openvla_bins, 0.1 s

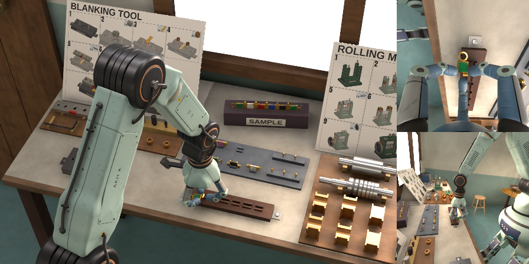R 11 170 1684, 4 69 72, 71 -53 46, 20, tips 0 -19 133, 16 10 133, -13 8 131. Camera 2171, -5 -68 -73

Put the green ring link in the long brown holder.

129 129 128 128 129 129 29 128 128 128 128 128 128 128 128 128
